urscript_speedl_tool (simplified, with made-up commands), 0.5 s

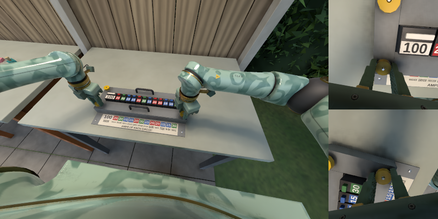R 88 430 264, 0 100 0, 35 0 -94, 28. L -327 430 326, 0 100 -1, 95 0 -30, 27. Base. Head 9 56. Camera 490, 0 83 55, 100 0 0

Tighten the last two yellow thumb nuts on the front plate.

right: speedl(in_tool([0.000, 0.000, -0.006, 0.00, 0.00, 0.01]), a=5)
right: rq_move(138)
left: speedl(in_tool([0.000, 0.000, -0.005, 0.00, 0.00, 0.01]), a=5)
left: rq_move(137)
set_base([0.000, 0.000, 0.000])
set_head([0.00, 0.00])
